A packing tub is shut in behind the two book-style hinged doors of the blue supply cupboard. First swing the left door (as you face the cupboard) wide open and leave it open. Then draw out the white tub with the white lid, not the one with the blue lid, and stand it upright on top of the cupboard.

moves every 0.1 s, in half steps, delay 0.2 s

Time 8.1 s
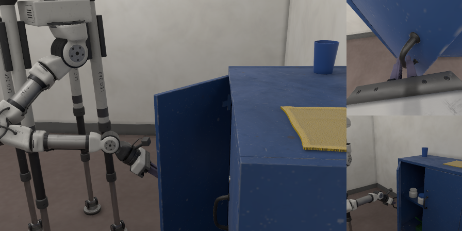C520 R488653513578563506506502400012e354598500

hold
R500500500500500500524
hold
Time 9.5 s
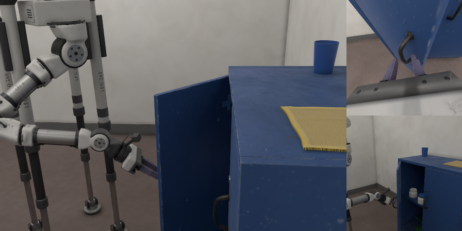C520 R481647510581558505506500400036e347592503

R473442410500484469500
R487430412501476484500e590300375
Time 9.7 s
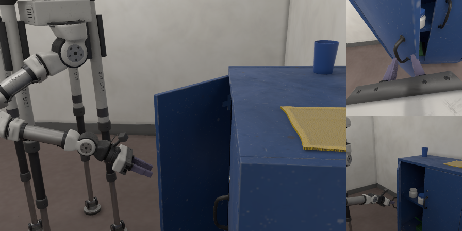C520 R476642504588546506507500400036e341582502

R505418420500468496500e615306399
R522414434501464503500
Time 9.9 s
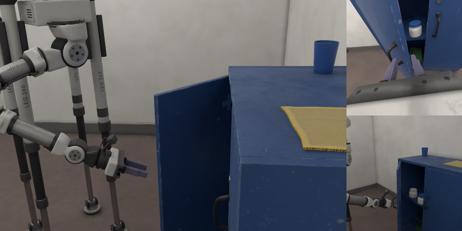C520 R473636495592538512513499401036e344564491

R541412450497462508500
R560418469496462507500
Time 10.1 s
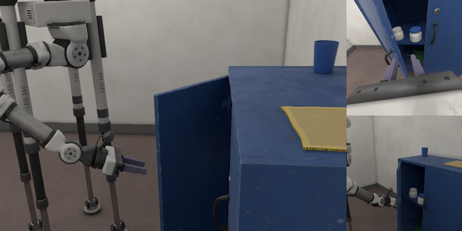C520 R474628487590538522525499403036e355544480

R578426488497462505500e625416484
R591438502499460502500e617454486
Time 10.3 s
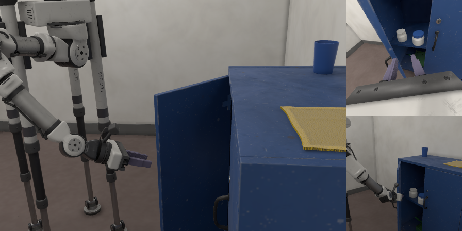C520 R480617482583541536541499409036e377521474

R598450516501456498500e617482486
R599460531504454493500
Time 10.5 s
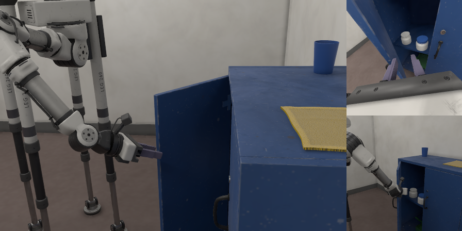C520 R486612481579542545550499413036e383517473

R594470546508452491500
R568480557511454490500
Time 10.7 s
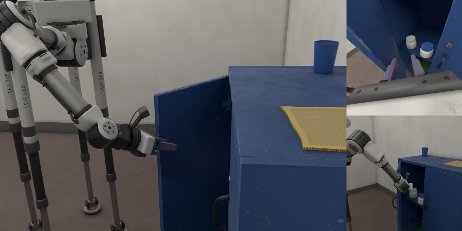C520 R496607483571542557563499422036e395515472

R519490564509466494500
R475500567505478496500
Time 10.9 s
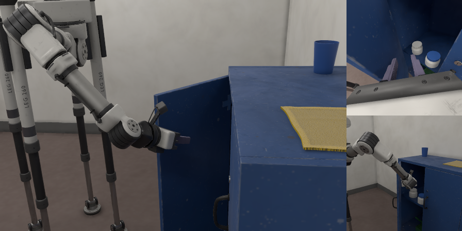C520 R505604488561537570575499434036e407517470

R452508562500490500500
R451516559496494502500
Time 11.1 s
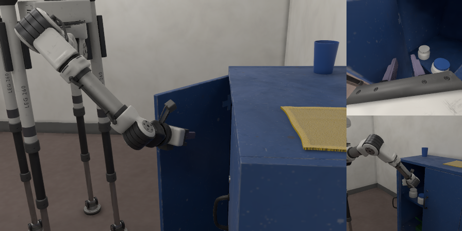C520 R506604495554534577582499443036e413519470

R452520558495498504500
R455518561495496504500
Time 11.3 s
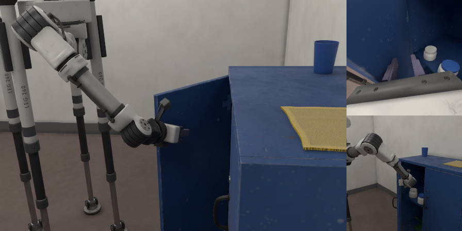C520 R501604501552535578584499445036e412518470

R459518562495496504500
R463518564493496503500
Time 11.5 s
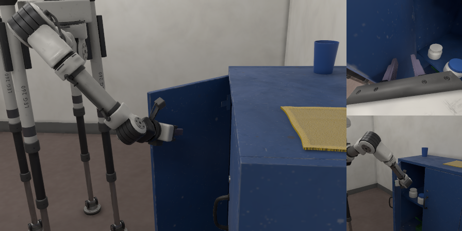C520 R497606507550537578584499446036e409516471

R466520566493498503500
R468518567495496504500
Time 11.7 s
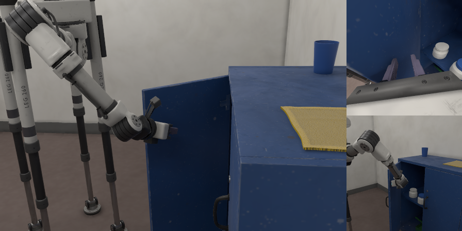C520 R493608514549539578585499448036e408515471

R471518569494496506500e496502500
R477518571494496506500
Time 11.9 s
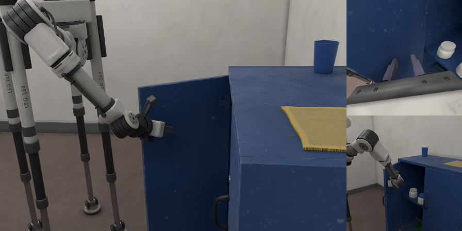C520 R489610521548541578585499448036e407514471

R482518571495498504500
R485518573495496504500
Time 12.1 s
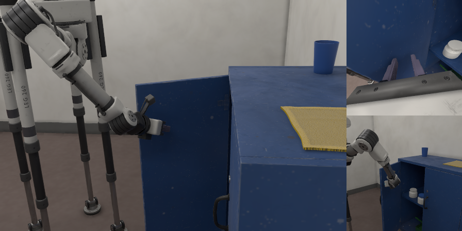C520 R486612528546543578586499449036e406514471

R488518573495496504500
R492518573495496504500
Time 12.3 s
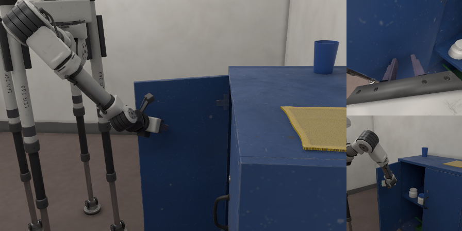C520 R485614535545545577587500450036e406515471

R497518573495498504500
R499518573492498505500
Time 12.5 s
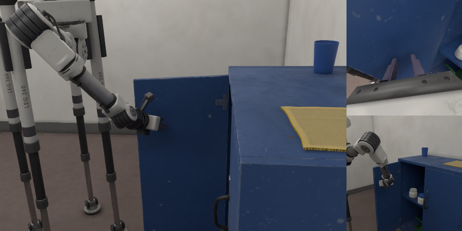C520 R484615542543547577587500451036e408516470

R503516570492496505500
R507514561e542530498
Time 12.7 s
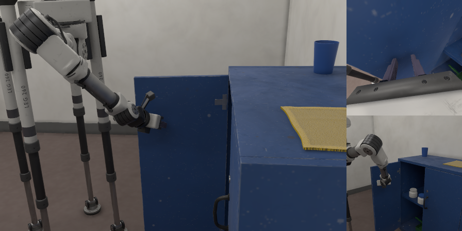C520 R483617550542549577588500452036e410519469

R506512546498498503500e534524498
R504508528e523516500
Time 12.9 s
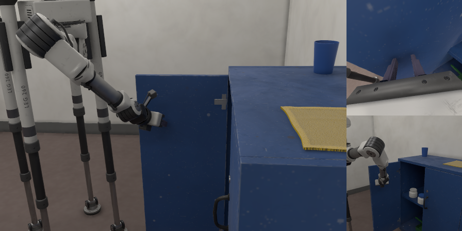C520 R484619557540551576588500453036e414522469

R502502513
hold
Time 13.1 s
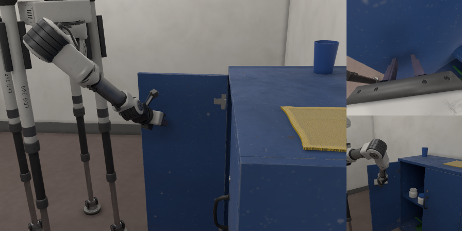C520 R485620561539552576589501454036e418525469

hold
hold
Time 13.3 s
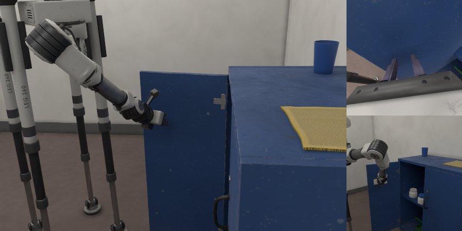C520 R485620562539552576589501454036e419526469

hold
hold
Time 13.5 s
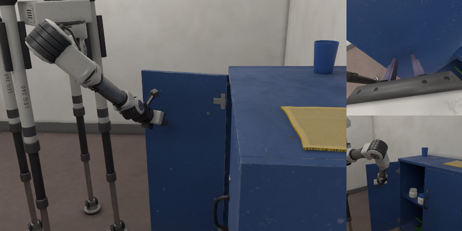C520 R485620562539552576589501454036e419526469

R499502483498502499540
R504508463497506501540
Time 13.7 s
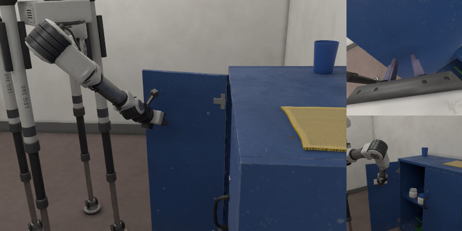C520 R485620562539552576589501454036e419526469

R523518444495516504540
R546530434491528506540
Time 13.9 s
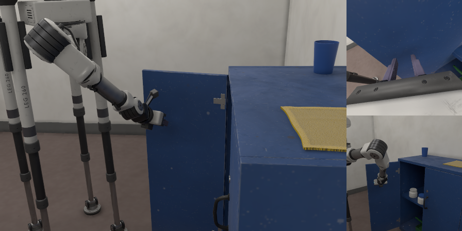C520 R485620560540553575588501453036e419526469

R567538434489538507540
R582540436489542507540
